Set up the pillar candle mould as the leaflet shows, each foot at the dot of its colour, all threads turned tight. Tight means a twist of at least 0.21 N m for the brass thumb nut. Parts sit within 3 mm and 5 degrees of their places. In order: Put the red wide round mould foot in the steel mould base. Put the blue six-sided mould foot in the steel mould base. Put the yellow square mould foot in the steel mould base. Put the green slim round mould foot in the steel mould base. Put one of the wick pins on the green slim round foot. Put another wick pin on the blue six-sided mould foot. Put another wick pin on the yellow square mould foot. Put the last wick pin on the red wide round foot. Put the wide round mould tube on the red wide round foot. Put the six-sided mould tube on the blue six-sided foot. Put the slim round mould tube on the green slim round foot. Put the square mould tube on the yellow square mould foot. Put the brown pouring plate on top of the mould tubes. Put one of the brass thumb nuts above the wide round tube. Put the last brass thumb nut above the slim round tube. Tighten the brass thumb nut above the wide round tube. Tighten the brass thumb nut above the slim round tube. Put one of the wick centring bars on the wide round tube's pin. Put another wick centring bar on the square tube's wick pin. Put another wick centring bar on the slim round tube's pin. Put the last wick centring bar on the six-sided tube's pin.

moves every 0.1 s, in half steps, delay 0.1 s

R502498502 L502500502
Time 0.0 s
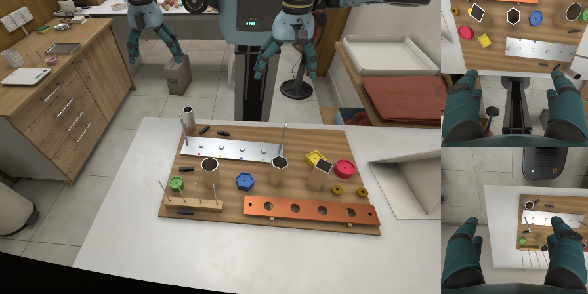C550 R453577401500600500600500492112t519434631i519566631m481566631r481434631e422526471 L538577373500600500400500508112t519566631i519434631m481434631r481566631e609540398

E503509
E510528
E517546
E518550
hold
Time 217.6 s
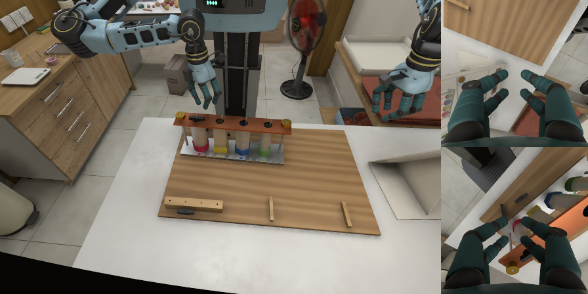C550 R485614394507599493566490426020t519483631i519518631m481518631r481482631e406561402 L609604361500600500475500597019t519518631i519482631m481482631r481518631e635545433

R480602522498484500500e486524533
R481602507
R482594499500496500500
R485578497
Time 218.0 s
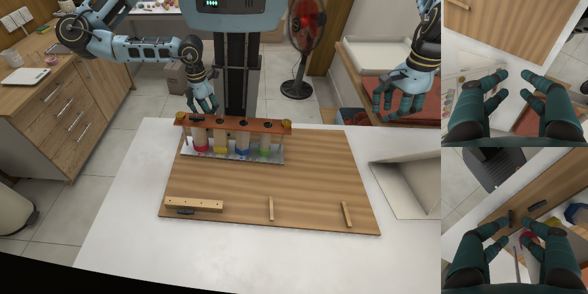C550 R482632397508599493573489432020t519483631i519518631m481518631r481482631e403566409 L609604361500600500475500597019t519518631i519482631m481482631r481518631e635545433

R489558496
R493534497
hold
hold
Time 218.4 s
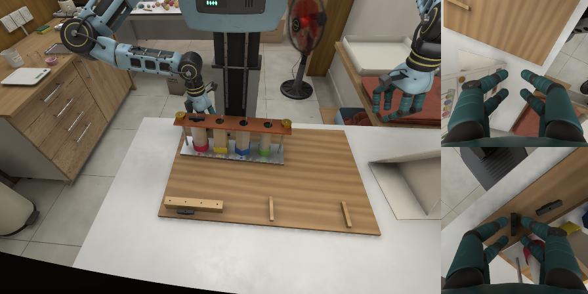C550 R481642396508599493573490433020t519483631i519518631m481518631r481482631e403569411 L609604361500600500475500597019t519518631i519482631m481482631r481518631e635545433

hold
R498510502
R498522502500502500500t500503500i500497499m500497500r500503500
R498528502t500502500i500494498m500496499r500505499
R498526502i500497500m500497500r500503500
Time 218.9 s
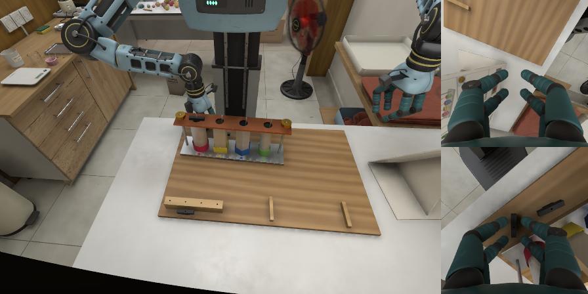C550 R481644396508599493573490433019t519483631i519518631m481518631r481482631e403570411 L609604361500600500475500597019t519518631i519482631m481482631r481518631e635545433

R498516502t500502500i500495499m500496499r500504499
R498508500t500499500i500501500m500501500r500499500
Rt500502500i500496499m500496499r500504499
Rt500504501i500497501m500497501r500503501
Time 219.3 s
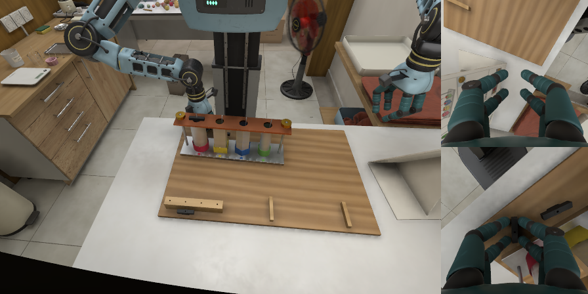C550 R481647396508599493573490432012t519485631i519513630m481514630r481486630e404571412 L609604361500600500475500597019t519518631i519482631m481482631r481518631e635545433

Rt500504501m500497501
Rt500504500i500497501m500500501r500501501
Rt500502499i500497499m500498499r500503499
Rt500502498i500495497m500495497r500505497
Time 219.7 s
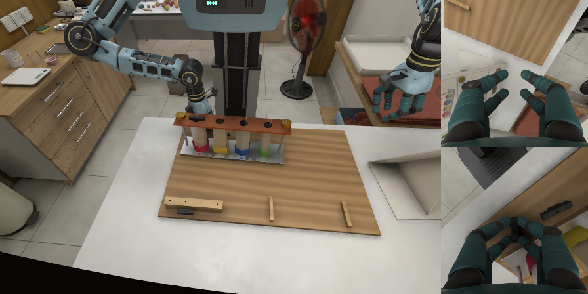C550 R481647396508599493573490432008t519488632i519512632m481513631r481488631e404571412 L609604361500600500475500597019t519518631i519482631m481482631r481518631e635545433

R500490502m500495498
R501482504i500496498r500504498
R501474504m500497499r500503499
R501476504
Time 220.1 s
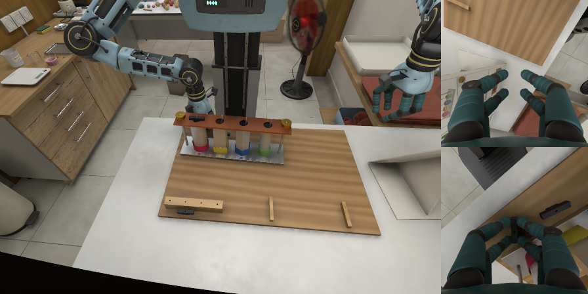C550 R481646396508599493573490432007t519488631i519511630m481512630r481489630e404571412 L609604361500600500475500597019t519518631i519482631m481482631r481518631e635545433

hold
R498492502
hold
hold
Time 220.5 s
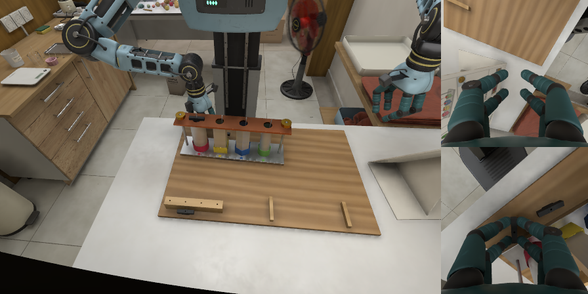C550 R481643397508599493573490432007t519488630i519511630m481512630r481488631e403570411 L609604361500600500475500597019t519518631i519482631m481482631r481518631e635545433

hold
R498476502
R500450502e492480489
R500420500e491468485
R500404498e493464481
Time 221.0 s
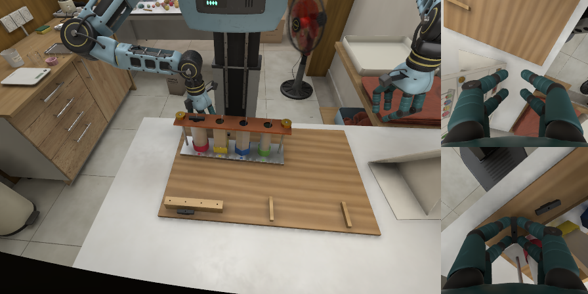C550 R481639397508599493573489432007t519488630i519511630m481512630r481488631e403569411 L609604361500600500475500597019t519518631i519482631m481482631r481518631e635545433

R505392493500502502500e499462474
R512386486500504502500e510462464
R520382476501508504500e523462449
R525380467501510504500
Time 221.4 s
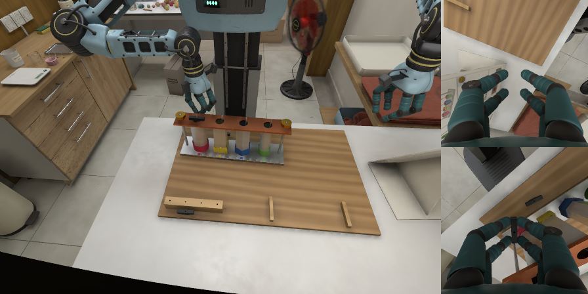C550 R482622395507599493572490431007t519488630i519511630m481512630r481488631e402562407 L609604361500600500475500597019t519518631i519482631m481482631r481518631e635545433

R530378462501516504500
R531378460501522504500
R531378458503530504500e552446440
R531378458503538504500e549418443
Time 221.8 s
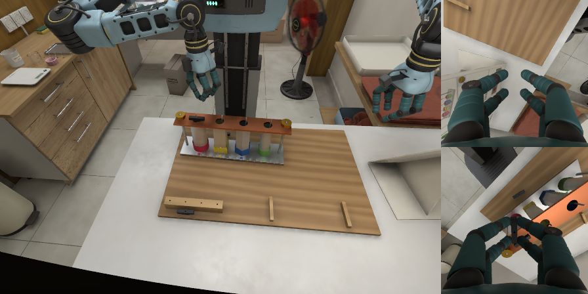C550 R487601389505600492566491425007t519488630i519511630m481512630r481488631e408555397 L609604361500600500475500597019t519518631i519482631m481482631r481518631e635545433

R531378460502550502500e544392449
R530380462500560502500e542376462 Le500500500
R528388464500570500500e540386475
R526396465500574500500e536390487
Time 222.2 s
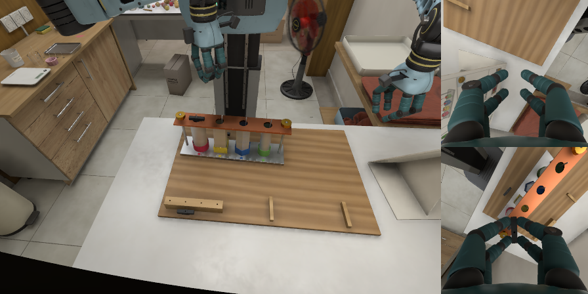C550 R492580381501600493544493410007t519488630i519511630m481512630r481488631e416539388 L609604361500600500475500597019t519518631i519482631m481482631r481518631e635547433

R525420467500576498500e533410494
R523444469498572498500e532434496
R518492476498560498500e525474493
R511540484498544498500e515504493
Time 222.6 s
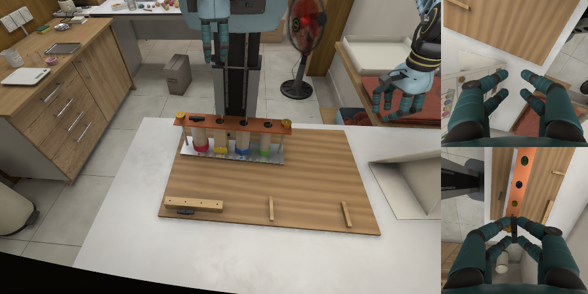C550 R497565375498600493501493400007t519488630i519511630m481512630r481488631e422522386 L609604361500600500475500597019t519518631i519482631m481482631r481518631e635546433

R504578491500524498500
R500596498
R498600502
R499598504498500500500
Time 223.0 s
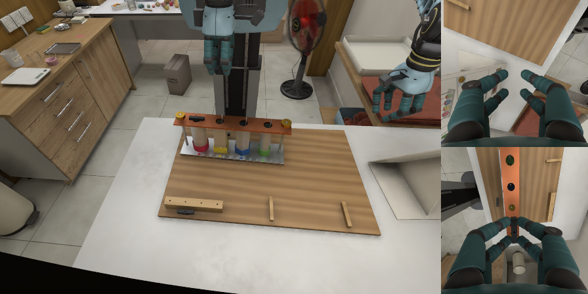C550 R498575372497600494481493402007t519488630i519511630m481512630r481488631e424525385 L609604361500600500475500597019t519518631i519482631m481482631r481518631e635546433

R499582504
R499564504
R498538502
hold
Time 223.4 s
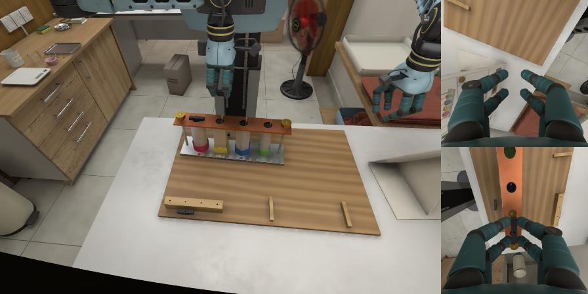C550 R498590373496600493481493402007t519488630i519511630m481512630r481488631e424533384 L609604361500600500475500597019t519518631i519482631m481482631r481518631e635546433

hold
hold
R499524504500500498500
R497548505
